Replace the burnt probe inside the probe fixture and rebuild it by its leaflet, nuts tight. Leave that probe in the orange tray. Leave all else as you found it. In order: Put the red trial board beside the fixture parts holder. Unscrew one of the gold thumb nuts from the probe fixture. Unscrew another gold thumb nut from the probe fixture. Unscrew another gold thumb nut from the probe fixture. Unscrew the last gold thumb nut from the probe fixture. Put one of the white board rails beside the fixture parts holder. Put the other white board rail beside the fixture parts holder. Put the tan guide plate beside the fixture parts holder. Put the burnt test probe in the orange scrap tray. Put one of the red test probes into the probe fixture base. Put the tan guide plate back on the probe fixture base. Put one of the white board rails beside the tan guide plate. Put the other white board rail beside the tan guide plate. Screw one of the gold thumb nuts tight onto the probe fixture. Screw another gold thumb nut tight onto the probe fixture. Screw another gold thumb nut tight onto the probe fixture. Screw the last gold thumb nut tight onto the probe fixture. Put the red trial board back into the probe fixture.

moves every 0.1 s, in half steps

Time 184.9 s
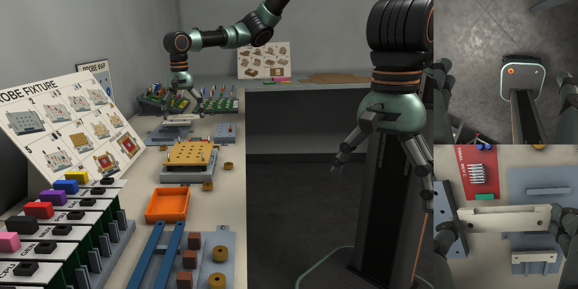C520 R468561504500600500400500509107t500437646i512560647m488560647e538494539 L561556356500600500440500580126t500575645i512426647m488426647e624512402

R478514612
R478514612
R477514608
R478516610
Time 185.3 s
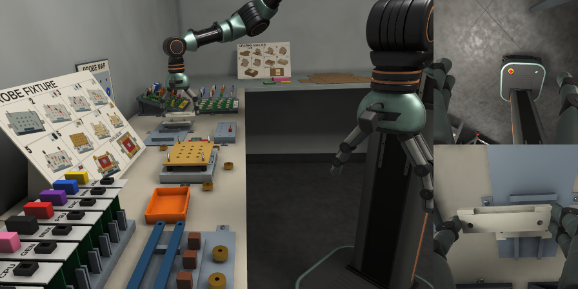C520 R462565528501600500400501509107t500437646i512560647m488560647e536485549 L561556356500600500440500580126t500575645i512426647m488426647e624512402

R477518608
R477522606
R482532583
R488546562
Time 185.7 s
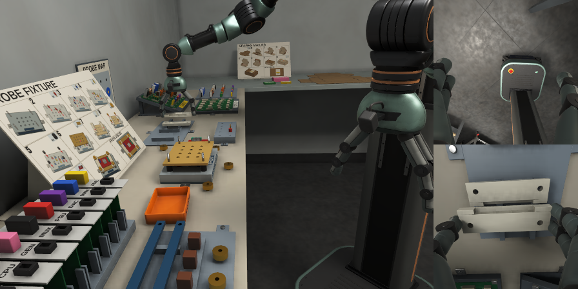C520 R458571548501600499400501509107t500437646i512560647m488560647e532483547 L561556356500600500440500580126t500575645i512426647m488426647e624512402

R498538529
R503522506
R504514499
R504512499
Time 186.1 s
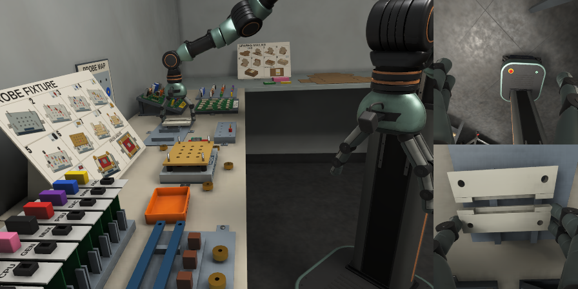C520 R457577551500600500400500509107t500437646i512560647m488560647e529485541 L561556356500600500440500580126t500575645i512426647m488426647e624512402

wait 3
Rt500514501i500489501m500488501
R504500498t500505501i500496501m500496501
Rt500499500i500501500m500501500
Rt500498500i500503500m500503500
